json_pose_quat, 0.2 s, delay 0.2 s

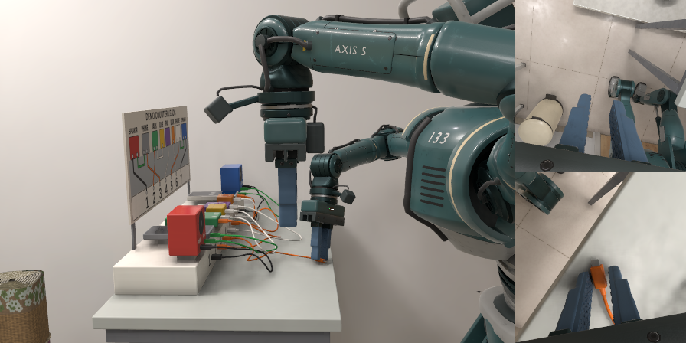R 317 -231 18, 9 31 -95, 62 73 30, 19. L 364 330 242, 0 0 -100, 0 -100 0, 22. Base. Camera 336 993 392, 10 -99 -14, -100 -9 -3
{"right": {"position": [0.317, -0.231, 0.018], "rotation": [0.007, -0.332, -0.929, -0.162], "gripper": 0.019}, "left": {"position": [0.364, 0.330, 0.242], "rotation": [0.001, 1.000, 0.001, 0.001], "gripper": 0.022}, "base": [0.000, 0.000, 0.000]}

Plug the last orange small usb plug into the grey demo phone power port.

{"right": {"position": [0.315, -0.232, 0.020], "rotation": [-0.037, -0.326, -0.916, -0.229]}}
